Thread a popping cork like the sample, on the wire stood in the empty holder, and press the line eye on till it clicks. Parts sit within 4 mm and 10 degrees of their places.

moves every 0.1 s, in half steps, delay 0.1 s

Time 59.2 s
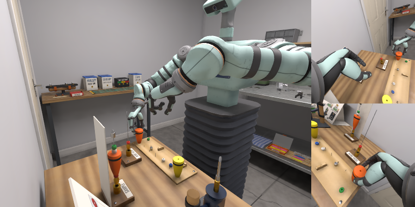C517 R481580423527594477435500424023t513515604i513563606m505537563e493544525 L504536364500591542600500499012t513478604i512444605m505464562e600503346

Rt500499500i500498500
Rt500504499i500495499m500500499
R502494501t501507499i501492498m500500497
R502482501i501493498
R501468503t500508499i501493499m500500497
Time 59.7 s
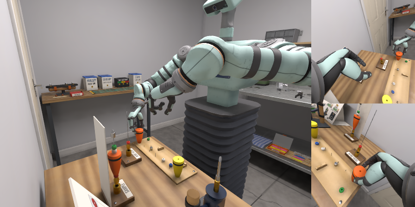C517 R481580423527594477435500424020t513516604i513559605m505537562e493544525 L504536364500591542600500499012t513478604i512444605m505464562e600503346

R501456503m500500497
R501450498
R499446491m500500497
R496442483
R493430472
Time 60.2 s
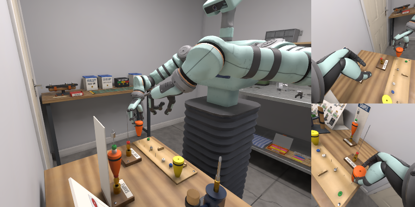C517 R481567422527594477435500424019t512516604i513559606m505537557e488538522 L504536364500591542600500499012t513478604i512444605m505464562e600503346

R492418463i501492498m500500498
R489410460
R488408457
R488410453
R487414448
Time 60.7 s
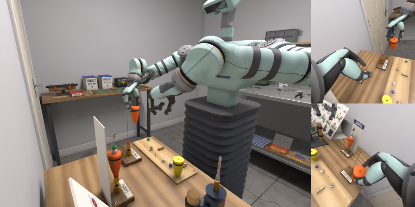C517 R478544411527594478435500424019t512516605i513559605m505537555e481524508 L504536364500591542600500499012t513478604i512444605m505464562e600503346

R486422446
R487432450
R489446460
R493464472
R496486483
